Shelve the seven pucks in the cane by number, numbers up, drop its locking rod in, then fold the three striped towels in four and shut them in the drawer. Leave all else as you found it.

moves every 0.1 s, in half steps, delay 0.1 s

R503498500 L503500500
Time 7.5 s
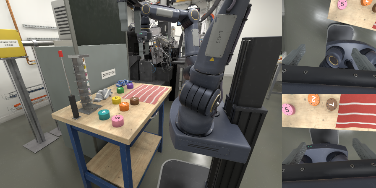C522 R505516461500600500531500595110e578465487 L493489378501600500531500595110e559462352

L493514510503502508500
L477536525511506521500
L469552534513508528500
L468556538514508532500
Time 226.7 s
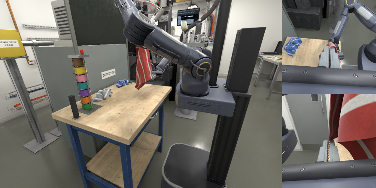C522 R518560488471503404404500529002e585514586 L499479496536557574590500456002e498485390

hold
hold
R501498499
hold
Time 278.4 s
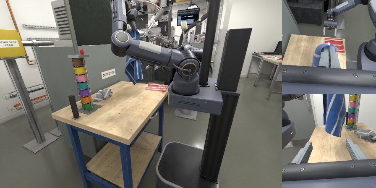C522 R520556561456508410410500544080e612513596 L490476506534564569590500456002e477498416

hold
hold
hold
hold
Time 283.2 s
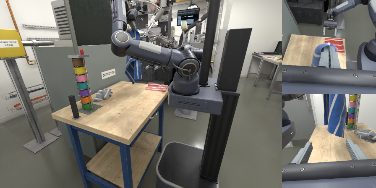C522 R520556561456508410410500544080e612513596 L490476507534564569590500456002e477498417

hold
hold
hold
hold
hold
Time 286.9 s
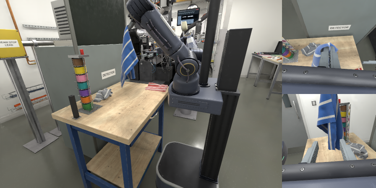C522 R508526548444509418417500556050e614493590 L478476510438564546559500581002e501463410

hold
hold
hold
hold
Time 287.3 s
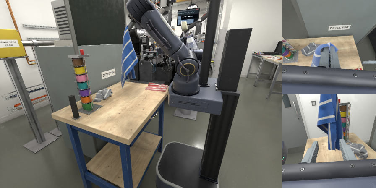C522 R508526548444509418417500556050e614493590 L478476510438564546559500580002e501463410

hold
hold
hold
hold
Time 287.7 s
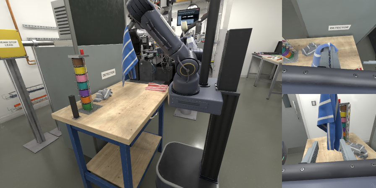C522 R508526548444509418417500556050e614494590 L478476510438564546559500580002e501463410

hold
hold
hold
hold
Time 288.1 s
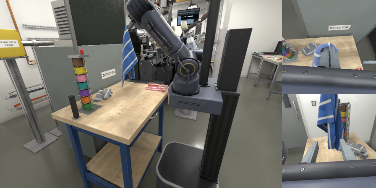C522 R508526548444509418417500556050e614494590 L478476510438564546559500580002e501463410

hold
hold
hold
hold
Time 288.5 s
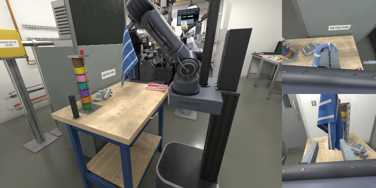C522 R508526548444509418417500556050e614494590 L478476510438564546559500580002e501463410

hold
hold
hold
hold
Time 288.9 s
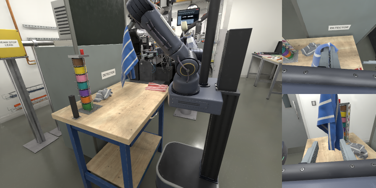C522 R508526548444509418417500556050e614493590 L478476510438564546559500580002e501463410

hold
hold
hold
hold
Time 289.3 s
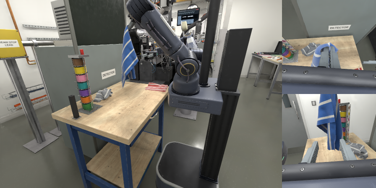C522 R508526548444509418417500556050e614493590 L478476510438564546559500580002e501463410

hold
hold
hold
hold
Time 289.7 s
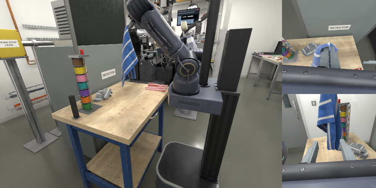C522 R508526548444509418417500556050e614493590 L478476510438564546559500580002e501463410

hold
hold
R494496489501496501503 L501498499499510499500
R488492481503494500497 L501498499499522499500e481520485
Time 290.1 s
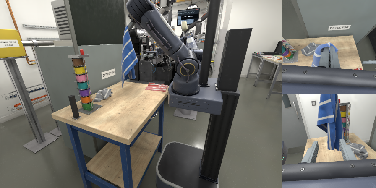C522 R507526547445509417417500556050e613494590 L478476510440565547562500579002e500463409

R486492477503494497500 L500498497500526500500
R486492477503494497495 L500498497500528500500
R488490478503494500505 L501500499500528500500
R488490478503494500490 L501500499500526500500
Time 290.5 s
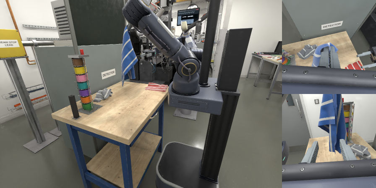C522 R504525543449511415414500552050e609492590 L478476510450565557575500566002e497467406

R488492478503494500500 L503498497499526499500e476532494
R488492478503494500496 L503498497499528499500
R486490479503494497500 L501500499500528500500
R488490478503494497500 L500498497499526501500
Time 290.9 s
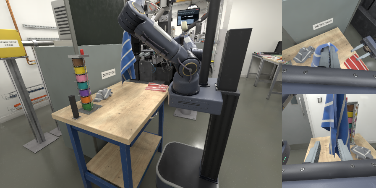C522 R501523539453513413412500547041e603491590 L477476510464566566588500547002e491475403

R488490478503494500500 L503498497497526500500
R488492478503494500497 L503500497499528499500
R488492478503494500500 L501500499500528500500e476534508
R488492478503494500495 L503498497500528500500
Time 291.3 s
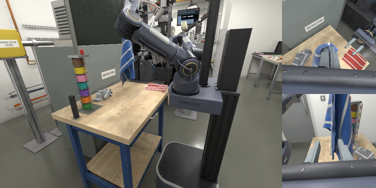C522 R498521535457515411410500544041e600490590 L478476510477567571595500531002e488480403

R486492479503494497505 L503498497500526500500
R488492481503494497500 L504500496500524500500
R494494486 L503500497499516499500
hold
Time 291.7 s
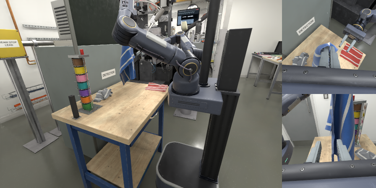C522 R495520531461517410408500539036e594489589 L478476510491567574599500513002e484486405

hold
hold
hold
hold
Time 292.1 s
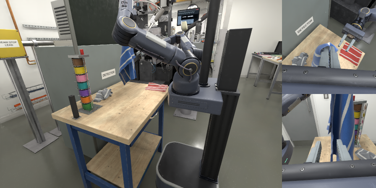C522 R495520530461517410408500540036e594489589 L478476510492567574599500512002e484486406

R501498496500500500496
R499498483500502500500
R496500466500504500493
R494502459 L503498497
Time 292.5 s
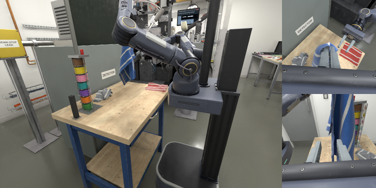C522 R495520528460517410409500540036e594489589 L478476510492567573599500512002e484486406

R494500459500504500489
R494500459500504500500
R494500462501504501500
R493502466
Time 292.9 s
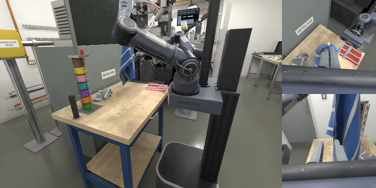C522 R493520519458517411410500543025e592489589 L478476510492567573599500512002e484486406

R492502471500502500500
R493502475
R493502478500500500503
R494502480
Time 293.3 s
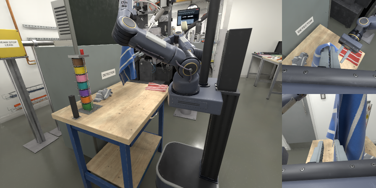C522 R490521513457517411410500544025e588489588 L478476510492567574599500512002e484486406

R494502480
R494502480
R492502482500502500496
R494502480
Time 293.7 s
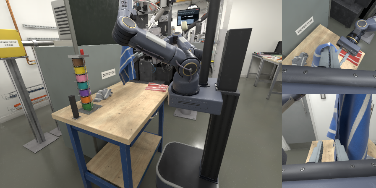C522 R489522509457517412410500544028e585490588 L478476510492567574599500512002e484486406

R494502483
R498502490500500500506
R501500496
hold
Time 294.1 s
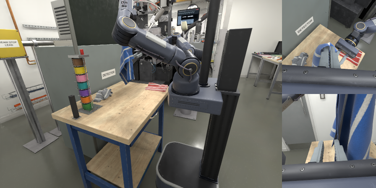C522 R487522507456517412410500544024e583491588 L478476510492567574599500512002e484486406

hold
hold
hold
hold
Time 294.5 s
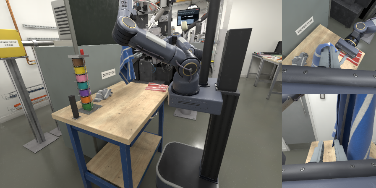C522 R488522507456517412410500544024e583491588 L478476510492567574599500512002e484486406

hold
hold
hold
hold
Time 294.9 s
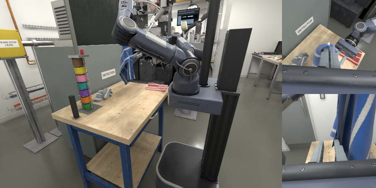C522 R488522507456517412410500544024e583491588 L478476510492567574599500512002e484486406

hold
hold
hold
hold
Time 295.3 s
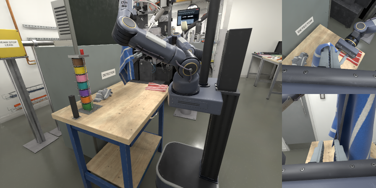C522 R488522507456517412410500544024e583491588 L478476510492567574599500512002e484486406

hold
hold
hold
hold
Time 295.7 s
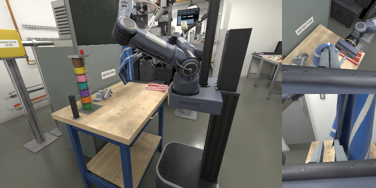C522 R488522507456517412410500544024e583491588 L478476510492567574599500512002e484486406

hold
hold
hold
hold
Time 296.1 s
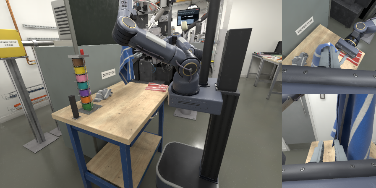C522 R488522507456517412410500544024e583491588 L478476510492567574599500512002e484486406

hold
hold
hold
hold
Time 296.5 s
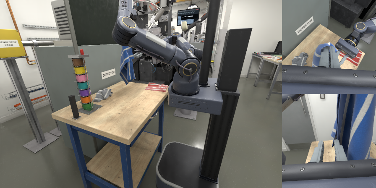C522 R488522507456517412410500544024e583491588 L478476510492567574599500512002e484486406

hold
hold
hold
hold
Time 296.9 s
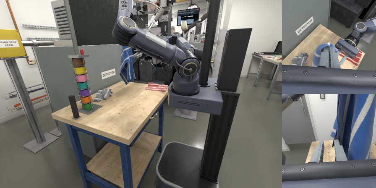C522 R488522507456517412410500544024e583491588 L478476510492567574599500512002e484486406

hold
hold
hold
hold
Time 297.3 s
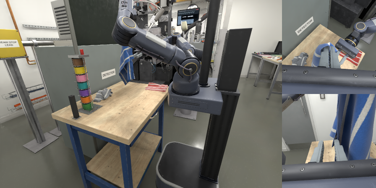C522 R488522507456517412410500544024e583491588 L478476510492567574599500512002e484486406

R507502510494500503500
R512504522489502506500
R515506528486504509500
R515506525486504509500
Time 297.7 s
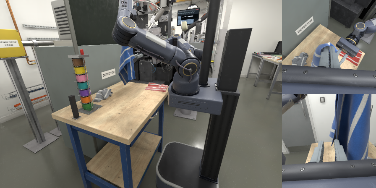C522 R489523510455511411411500545024e585495590 L478476510492567574599500512002e484486406

R515508525486502506500
R514506523486502506500
R509504514
hold
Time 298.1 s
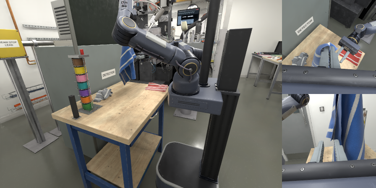C522 R492525516453500412412500547024e590505594 L478476510492567574599500512002e484486406

hold
R501498499
hold
hold
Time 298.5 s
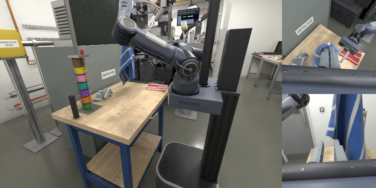C522 R492525516453500412412500547024e591506594 L478476510492567574599500512002e484486406

hold
hold
hold
hold
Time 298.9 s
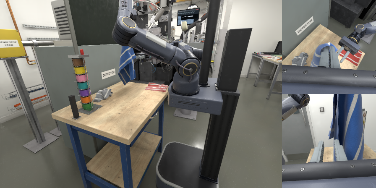C522 R492525516453500412412500547024e591506594 L478476510492567574599500512002e484486406

hold
hold
hold
R515512519503500500500
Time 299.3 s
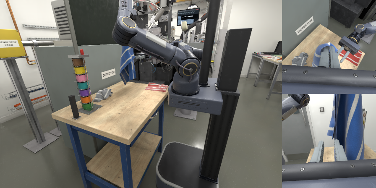C522 R492525516453500412412500547024e591506594 L478476510492567574599500512002e484486406

R527524538506498497500
R530534547506498497500
R524540539506498497503
R518550530508498497500
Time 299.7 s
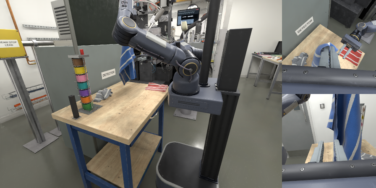C522 R497531524453504412412500547024e596505595 L478476510492567574599500512002e484486406

R512554519508498497505
R506562514507498495500
R505562510507498495505
R503562508508498497500
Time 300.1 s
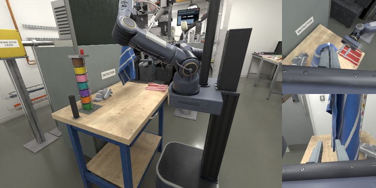C522 R499544528455510411411500545032e597508595 L478476510492567573599500512002e484486406

R503562508508498497500
R505564510508500497500
R503556508507500498500
R503534506504500498500
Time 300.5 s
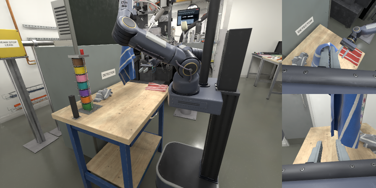C522 R499557531456516412411499545031e595513596 L478476510492567573599500512002e484486406

R503512500501500499506
hold
hold
R501498499500500500496
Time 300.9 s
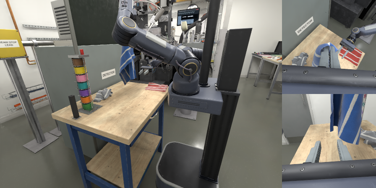C522 R499561531456517412410500545037e594516596 L478476510492567574599500512002e484486406

hold
hold
R501498499500500500507
hold
hold
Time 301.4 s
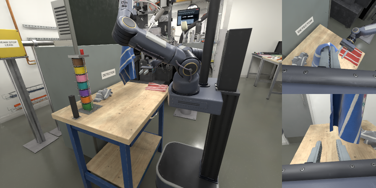C522 R499560531456517412410500544034e594516596 L478476510492567573599500512002e484486406

hold
hold
hold
hold
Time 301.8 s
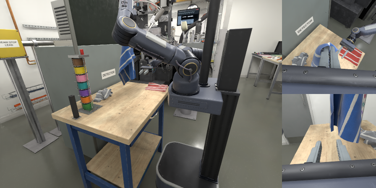C522 R499560531456517412410500545034e594515596 L478476510492567573599500512002e484486406

hold
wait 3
R497498489500512500497
R493500478500522500504
R493500472500528503500
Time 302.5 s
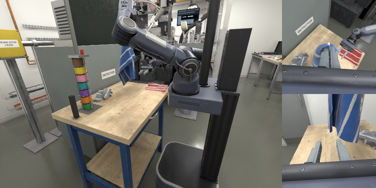C522 R499560530451517414413500549034e595516596 L478476510492567573599500512002e484486406

R493500472499528501490
R493500475499528501497
R493500475499528501500
R495500476499528501500
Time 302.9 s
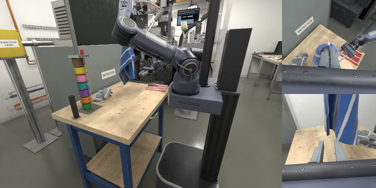C522 R497561524434515426425499567024e601522597 L478476510492567573599500512002e484486406

R496498475499528501497
R495500473499528501500
R495500476499524501500
R498498487500516500500
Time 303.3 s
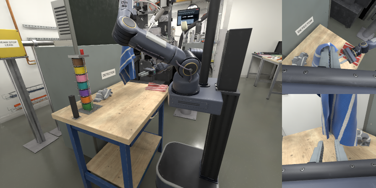C522 R495561519420514441441500581023e606537596 L478476510492567573599500512002e484486406

hold
hold
R501500499
hold
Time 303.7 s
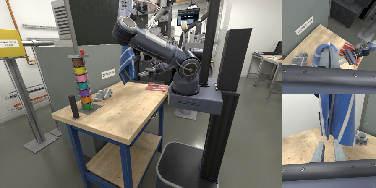C522 R495561518418514445445500583021e607543595 L478476510492567574599500512002e484486406

hold
hold
hold
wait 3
R491500489500500500503
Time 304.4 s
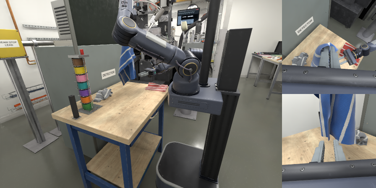C522 R495561518418514445445500583021e607543595 L478476510492567574599500512002e484486406

R482500481500500500497
R478500480
R481500482
R482500484
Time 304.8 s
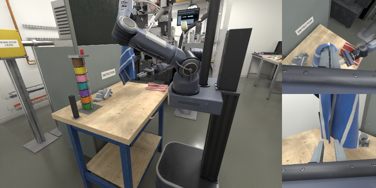C522 R491561515418514445444500583024e602546594 L478476510492567573599500512002e484486406

R484500485
R484500485
R484502488
R485502486
